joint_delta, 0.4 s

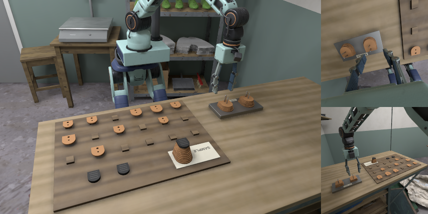R joints -27 39 -7 80 6 61 19, 564 223 932, 0 1 -100, 1 -100 -1, 64. Torso joints 314. Base. Camera 1287 -323 1407, -78 29 -56, 33 94 2

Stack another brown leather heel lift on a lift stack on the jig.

R578430491623498451407500
